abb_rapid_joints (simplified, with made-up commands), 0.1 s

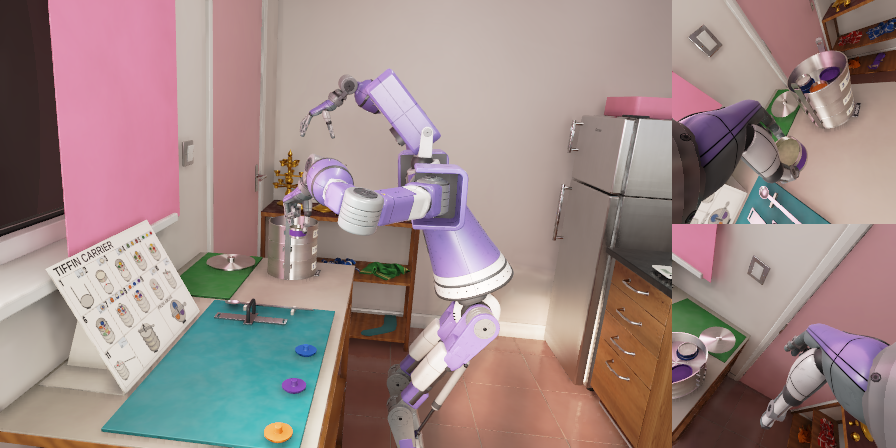R joints 19 124 32 90 115 -76 17, 464 -370 480, 0 0 -100, 100 0 0, 96, tips 15 -12 123, 21 106 124, 4 106 125, -13 107 122. L joints 112 60 -75 127 80 -68 28, 444 118 234, 0 0 -100, -75 66 1, 29, tips 15 -16 124, 15 -76 125, 6 -45 63, -11 -43 56. Torso joints 446. Base. Camera 197 1581 623, 9 -97 -24, -99 -10 6
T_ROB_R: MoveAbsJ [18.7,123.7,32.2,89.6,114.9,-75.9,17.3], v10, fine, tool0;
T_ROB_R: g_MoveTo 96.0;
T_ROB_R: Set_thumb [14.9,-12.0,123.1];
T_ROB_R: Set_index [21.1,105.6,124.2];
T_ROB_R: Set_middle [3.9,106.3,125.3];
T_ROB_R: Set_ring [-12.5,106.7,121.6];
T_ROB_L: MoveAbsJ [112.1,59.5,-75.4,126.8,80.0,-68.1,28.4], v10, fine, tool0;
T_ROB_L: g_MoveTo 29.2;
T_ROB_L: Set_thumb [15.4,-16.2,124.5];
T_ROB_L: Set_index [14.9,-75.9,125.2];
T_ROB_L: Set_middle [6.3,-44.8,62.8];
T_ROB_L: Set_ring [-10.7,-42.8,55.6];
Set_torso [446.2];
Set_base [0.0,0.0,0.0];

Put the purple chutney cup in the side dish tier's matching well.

T_ROB_R: MoveAbsJ [18.7,123.6,32.2,89.6,114.9,-75.9,17.3], v10, fine, tool0;
T_ROB_L: MoveAbsJ [114.7,50.0,-74.4,126.0,77.8,-72.6,37.4], v400, fine, tool0;
T_ROB_L: g_MoveTo 13.8;
T_ROB_L: Set_thumb [17.1,-39.2,120.2];
T_ROB_L: Set_index [17.4,-54.3,120.4];
T_ROB_L: Set_middle [6.3,-44.9,62.7];
T_ROB_L: Set_ring [-10.7,-42.9,55.6];
Set_base [0.1,0.0,0.0];
